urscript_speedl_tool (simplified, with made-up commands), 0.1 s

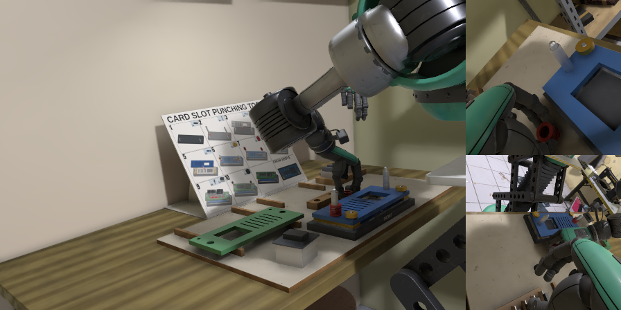R 379 167 1372, 1 100 0, -10 0 -100, 30, tips 15 25 124, 24 69 125, 6 69 125, -10 41 66, -21 39 60. L 273 338 1131, 0 100 0, -88 0 -48, 19, tips 15 -30 124, 23 -63 125, 6 -64 125, -9 -40 59, -21 -39 53. Base. Camera 1178, -2 18 98, 100 9 0

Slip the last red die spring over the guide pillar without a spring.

right: speedl(in_tool([0.000, 0.000, 0.000, 0.00, 0.00, 0.00]), a=5)
right: rq_move(176)
right: set_thumb([0.000, 0.000, 0.000])
right: set_index([0.000, 0.000, 0.000])
right: set_middle([0.000, 0.000, 0.000])
right: set_ring([0.000, 0.000, 0.000])
right: set_little([0.000, 0.000, 0.000])
left: speedl(in_tool([0.077, -0.065, -0.165, 0.00, 0.00, 0.00]), a=5)
left: rq_move(244)
left: set_thumb([0.000, 0.000, 0.000])
left: set_index([0.000, 0.000, 0.000])
left: set_middle([0.000, 0.000, 0.000])
left: set_ring([0.000, 0.000, 0.000])
left: set_little([0.000, 0.000, 0.000])
set_base([0.000, 0.000, 0.00])
